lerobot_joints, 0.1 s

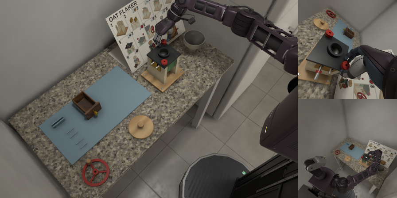R joints 70 40 -62 43 102 -71 -65, 614 -276 177, 0 0 -100, 51 86 0, 33, tips 13 17 104, 20 62 105, 5 63 105, -8 34 55, -18 33 50. Torso joints 794. Base. Camera 296 438 1001, 24 -44 -87, -87 -49 0
{"j1.pos": 70.0, "j2.pos": 39.5, "j3.pos": -61.6, "j4.pos": 43.5, "j5.pos": 101.6, "j6.pos": -71.3, "j7.pos": -64.6, "grip.pos": 41, "thumb_x.pos": 12.9, "thumb_y.pos": 17.1, "thumb_z.pos": 104.2, "index_x.pos": 19.9, "index_y.pos": 62.4, "index_z.pos": 105.3, "middle_x.pos": 4.8, "middle_y.pos": 62.8, "middle_z.pos": 104.8, "ring_x.pos": -8.1, "ring_y.pos": 34.1, "ring_z.pos": 54.9, "little_x.pos": -18.1, "little_y.pos": 32.8, "little_z.pos": 49.5, "t1.pos": 793.7, "forward.pos": 0.0, "left.pos": 0.0, "turn_left.pos": 0.0}

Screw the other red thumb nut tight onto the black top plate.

{"j1.pos": 70.7, "j2.pos": 38.4, "j3.pos": -61.6, "j4.pos": 41.0, "j5.pos": 101.7, "j6.pos": -72.9, "j7.pos": -68.0, "grip.pos": 36, "thumb_x.pos": 13.0, "thumb_y.pos": 18.7, "thumb_z.pos": 104.0, "index_x.pos": 19.9, "index_y.pos": 62.3, "index_z.pos": 105.3, "middle_x.pos": 4.9, "middle_y.pos": 62.0, "middle_z.pos": 104.7, "ring_x.pos": -8.1, "ring_y.pos": 34.1, "ring_z.pos": 54.9, "little_x.pos": -18.0, "little_y.pos": 32.8, "little_z.pos": 49.9, "t1.pos": 793.7, "forward.pos": -0.1, "left.pos": 0.0, "turn_left.pos": 0.0}
